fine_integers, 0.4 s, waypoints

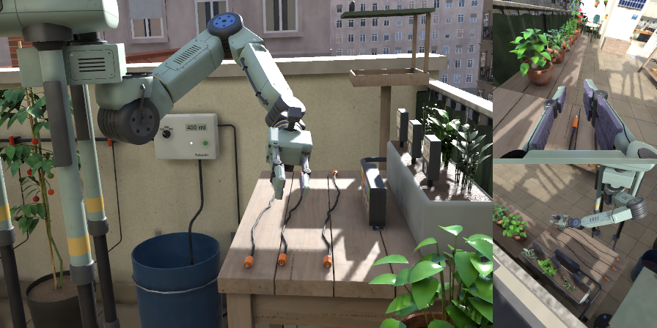R 524 -371 144, -18 -91 -37, -98 14 15, 30. Base. Camera 315 -1188 401, 15 96 -25, 99 -17 -4
52391,-37101,14383,14099,-14629,7883,3041,0,0,0

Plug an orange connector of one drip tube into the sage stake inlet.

53748,-38617,12857,15183,-16881,7381,3042,-23,1,0
